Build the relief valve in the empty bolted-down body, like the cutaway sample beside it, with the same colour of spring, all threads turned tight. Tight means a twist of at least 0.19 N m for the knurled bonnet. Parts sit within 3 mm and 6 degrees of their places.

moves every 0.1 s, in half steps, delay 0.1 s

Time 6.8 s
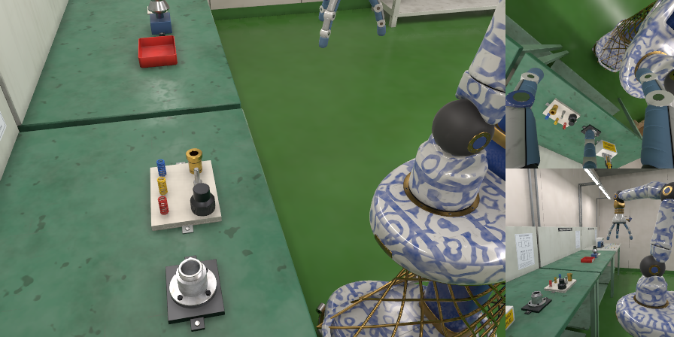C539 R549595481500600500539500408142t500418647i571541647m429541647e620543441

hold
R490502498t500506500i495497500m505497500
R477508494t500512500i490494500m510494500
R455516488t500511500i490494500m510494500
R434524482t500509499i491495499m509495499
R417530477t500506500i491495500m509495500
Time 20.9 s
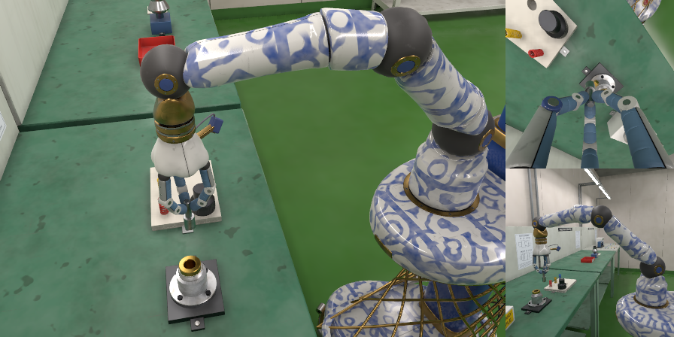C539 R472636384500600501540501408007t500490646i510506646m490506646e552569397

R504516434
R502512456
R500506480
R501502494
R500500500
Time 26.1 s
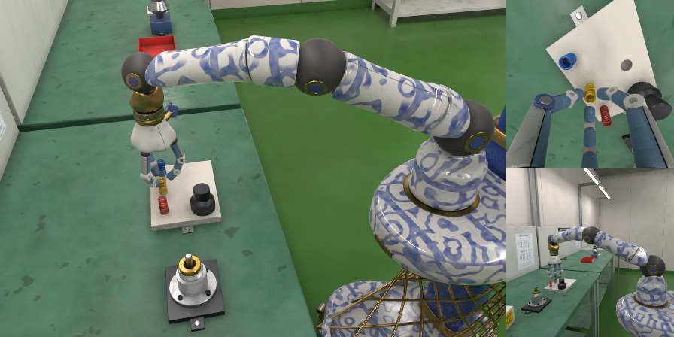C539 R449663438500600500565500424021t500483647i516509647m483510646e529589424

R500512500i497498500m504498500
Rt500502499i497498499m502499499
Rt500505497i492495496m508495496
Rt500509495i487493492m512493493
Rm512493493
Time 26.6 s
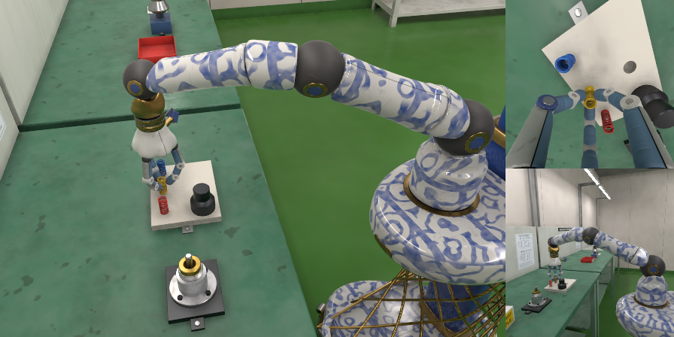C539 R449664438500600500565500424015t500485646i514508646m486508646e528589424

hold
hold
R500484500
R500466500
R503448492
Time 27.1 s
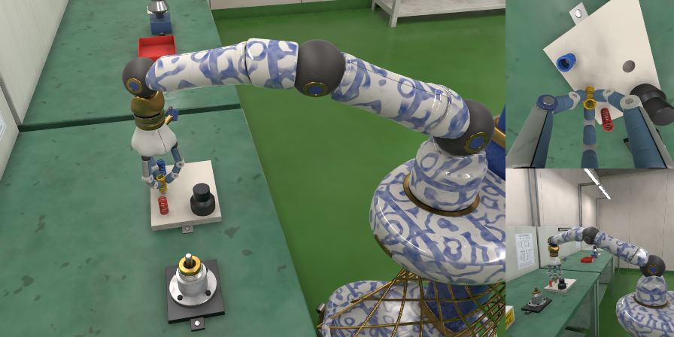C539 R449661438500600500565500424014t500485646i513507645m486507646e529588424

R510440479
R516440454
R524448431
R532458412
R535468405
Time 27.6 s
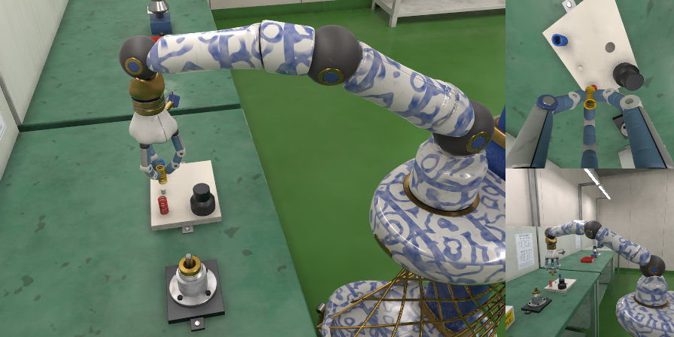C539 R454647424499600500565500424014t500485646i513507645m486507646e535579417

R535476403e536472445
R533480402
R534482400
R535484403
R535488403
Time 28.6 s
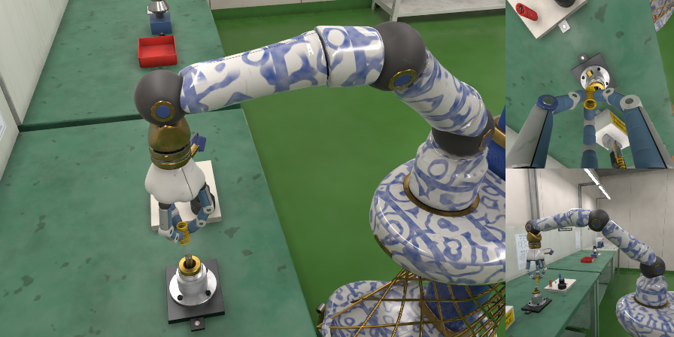C539 R472640376500600500565500424014t500485646i513507645m486507646e551571395

R505498481i489495494m513495493
R501498492
hold
hold
R500502502
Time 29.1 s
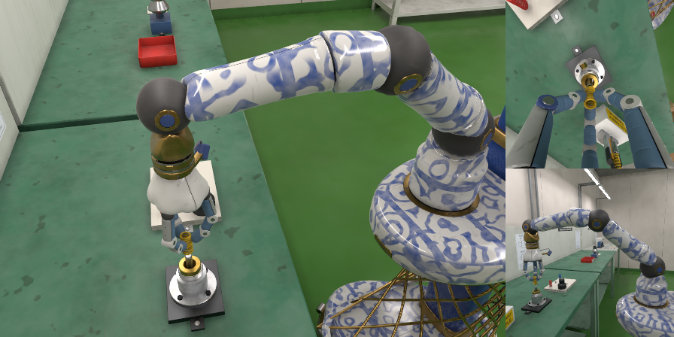C539 R473640373500600500565500424014t500486646i513507646m487508645e551571394

R500508502
R500514502
R500518500
R500522500
R500524500
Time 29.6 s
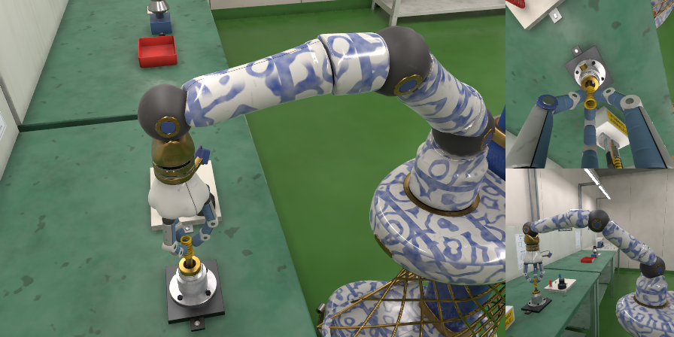C539 R472643374500600500565500424014t500486646i513507646m487508645e551572394

R500526500
R502528500
R500528500i487495494m511494494
R500524500
R500518500
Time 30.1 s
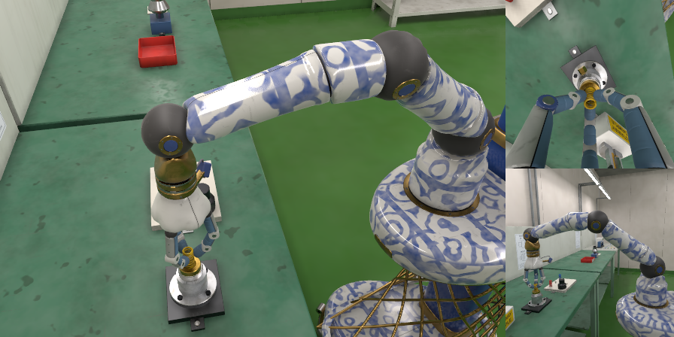C539 R472651374500600500565500424014t500486646i513508646m487508645e550573393

R502510500
R500504500
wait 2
R500502500
Rt500506497i491496495m509495495
R500502500500498500500t500502499i497499499m503498499
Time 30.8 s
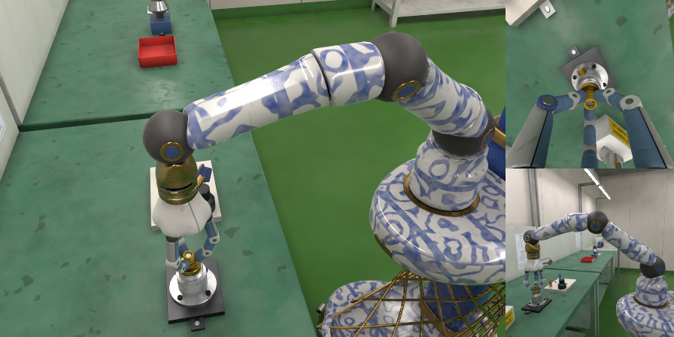C539 R473652374500600500565500424014t500486645i513508646m486508645e550573393

Rt500499500i501500500m499500500
R500500502500498500500t500499500i501501500m499501500
R500496502500496500500t500498500i501501500m499501500
R500482500500494500500t500498500i502501500m498501500
R500466502500490500500t500494500i505503500m495503500
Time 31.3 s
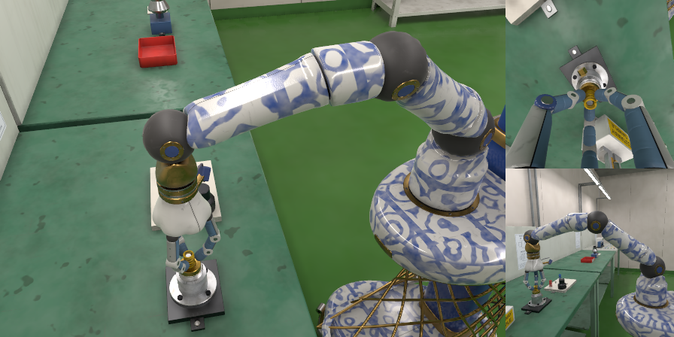C539 R472651374500600500567500426019t500483646i515509646m484509646e550573393

R501460518500486500500t500488500i510506500m490506500
R501464541500482500500t500483501i514508501m486509501
R502476569500482500500t500482501i516509501m484510501e509476528
R504490592500480500500t500484500i515508500m486508500e508474534
R504502606500480500500t500490500m491505500e505474541
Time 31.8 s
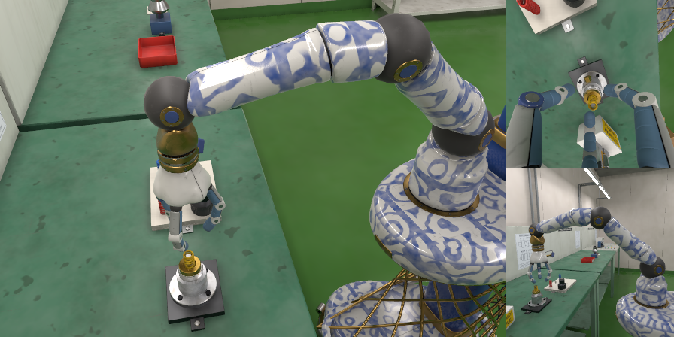C539 R473643387500600500578500438062t500461647i533519647m466520647e552567400

R503510610500480500500e501476543
R503516610500480500500
R503522608502482498500i501501500
R502526602502482500500
R503528590502482500500
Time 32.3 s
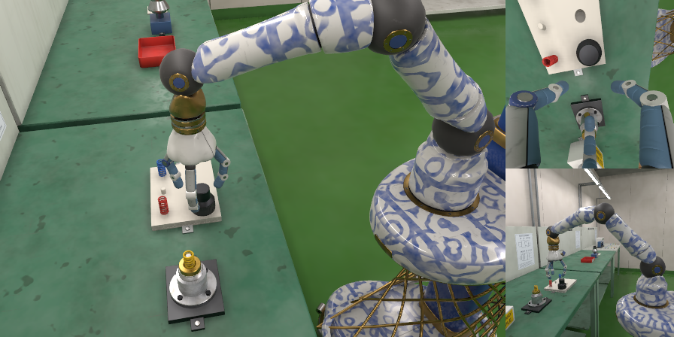C539 R473647413500600500587500451072t500456647i538522646m462522646e552563409

R503526565500484500500
R501524541500488500500
R501516518
hold
hold
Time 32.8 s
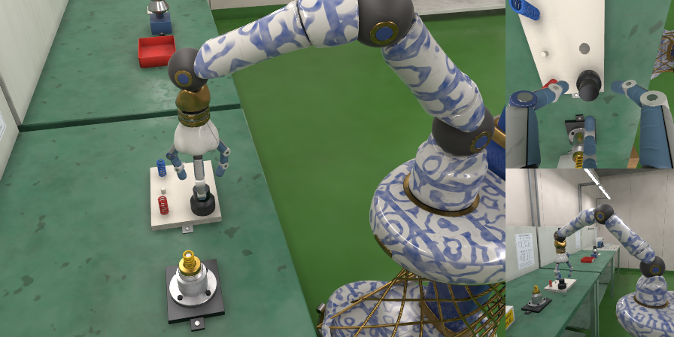C539 R474653426500600499592500460072t500456647i538522646m462522646e550563416

hold
R498514500t500503500i498499500m502499500
R496530499t500505500i496498500m504498500e489510506
R496546499t500505500e484514509
R498550502t500505500i496498500m504498500e484514511
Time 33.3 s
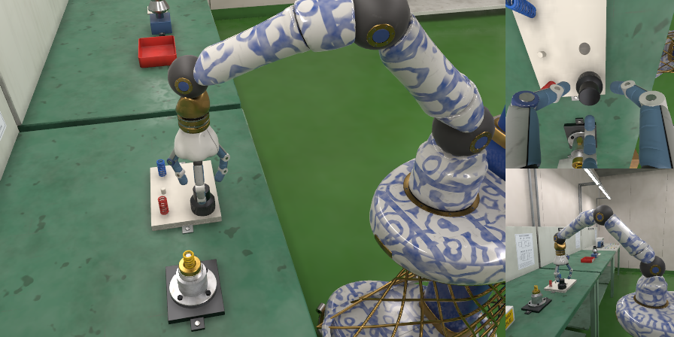C539 R473659425500600500592500460066t500460647i536521646m465520647e547565417

R498548500t500505500i496498500m504498500e484512511
R498540500t500505500i496498500m504497500e486510510
R500530500t500505500i496498500m504497500e491508506
R502518500t500505500i496497500m504497500e495504507
R500508500t500505500i496497500m504498500e497502506
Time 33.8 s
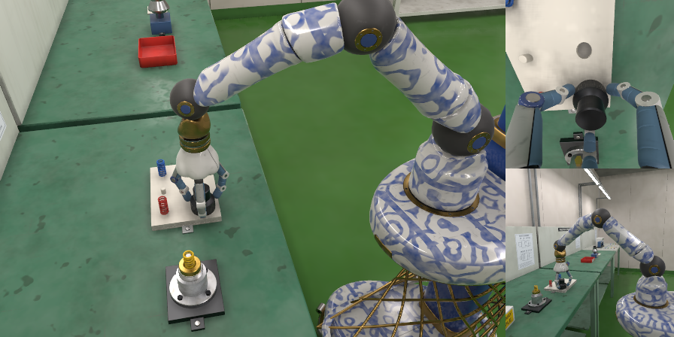C539 R473668425500600500592500460054t500467647i531518646m470517647e544567419

R500502500t500499500i496498500m501500500
Rt500505498i494497498m506497498
Rt500516495i482490493m519489493
Rt500525490i472484486m529483485
Rt500526488i469482483m532481482
hold
Rt500525489
hold
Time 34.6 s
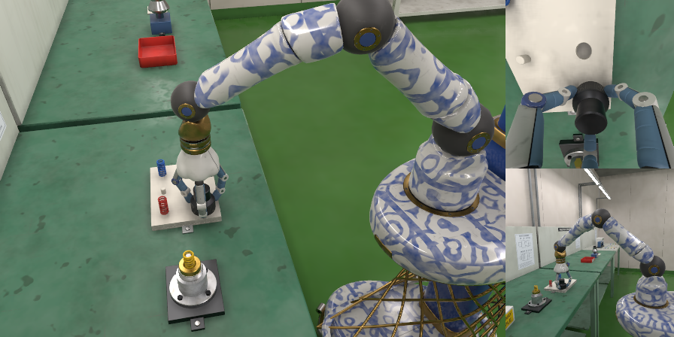C539 R473669425500600500592500460047t500470646i528517646m472517646e544567420

hold
R500482498500494500500
R501464494500488500500
R500442478500484500500
R499430457500480500500m530480482
R500430431500476500500
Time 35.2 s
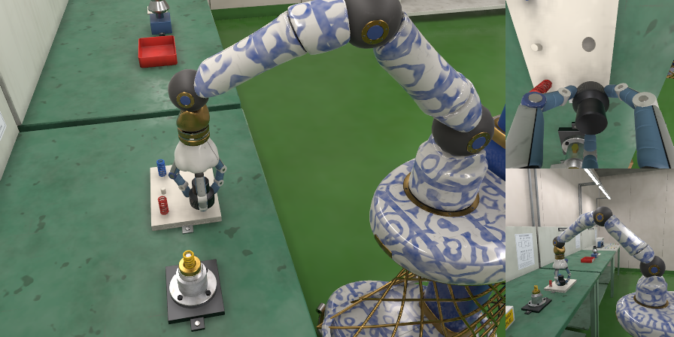C539 R473658421500600500596500471047t500470646i528517646m472517646e548564419

R499438413500476500500
R499450402500476500500
R498460398500476500500
R498468398500476500500
R498472394500476498500
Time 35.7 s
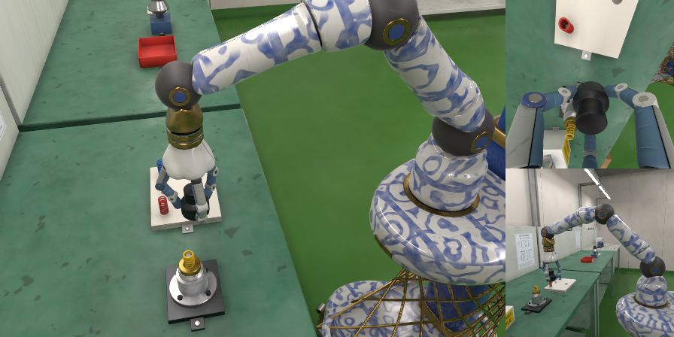C539 R472646396500600500600500493047t500470646i527517646m472517646e550564412

R500478398500476498500e491522456
R500486409500478500500e491524458
R500494429498482500500
R500500453498486500500m530479483
R498502477
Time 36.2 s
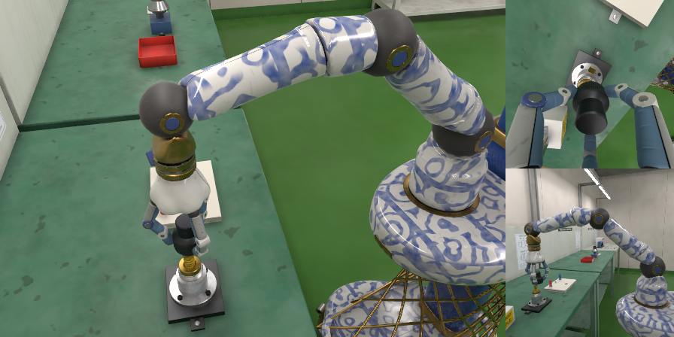C539 R473643374500600500599499511047t500470646i527517646m472517646e548569403

hold
hold
hold
R500502502
R500506502
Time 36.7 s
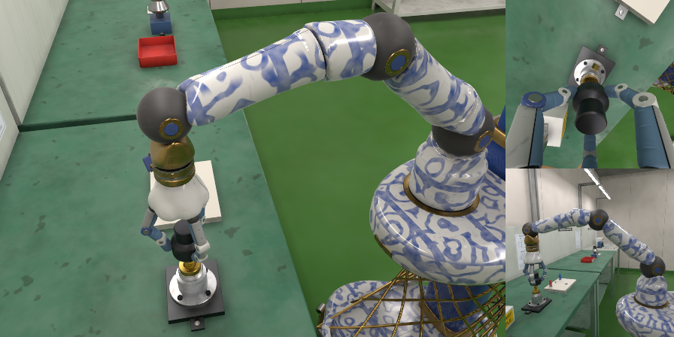C539 R472643373500600500599500512047t500470646i527517646m472516646e548570403

R500512502
R500516502
R500522500
R500526500
R500532500
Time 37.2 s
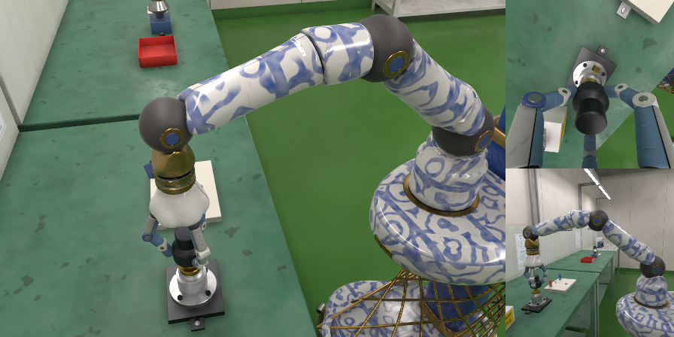C539 R472648374500600500599500512047t500470646i527517646m472516646e547571402

R502534500
R500532500
R502528500
R502522500
R502514500
